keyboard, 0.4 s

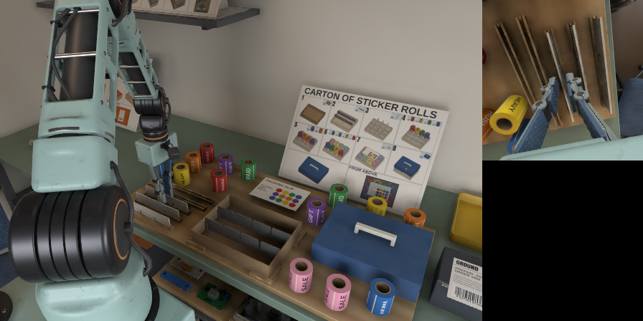R -232 608 806, -1 100 -1, -54 -1 -84, 16. Base. Camera 664, -1 53 85, 100 3 0

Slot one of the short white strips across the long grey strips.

> r1 s1 x16
